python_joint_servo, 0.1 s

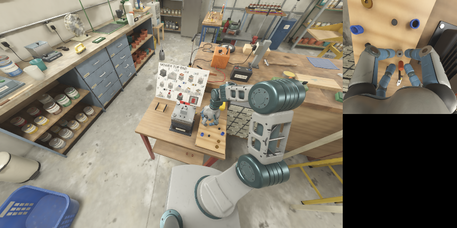R joints 53 -73 27 111 0 42 -32, 505 -8 60, -1 0 -100, 62 78 0, 39, tips 0 -29 157, 29 0 158, 0 29 158, -29 0 158. Torso joints 581. Base. Camera 14 175 749, 60 10 -80, 16 -99 0
arm.servo_j([0.933, -1.278, 0.477, 1.943, -0.004, 0.726, -0.551])
arm.gripper.move(0.039)
arm.move_thumb(0.000, -0.029, 0.157)
arm.move_index(0.029, 0.000, 0.158)
arm.move_middle(0.000, 0.029, 0.158)
arm.move_ring(-0.029, 0.000, 0.158)
torso.move(0.581)
base.move(0.000, 0.000, 0.000)

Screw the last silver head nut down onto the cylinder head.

arm.servo_j([0.934, -1.280, 0.493, 1.950, -0.003, 0.696, -0.560])
arm.move_middle(0.000, 0.028, 0.158)
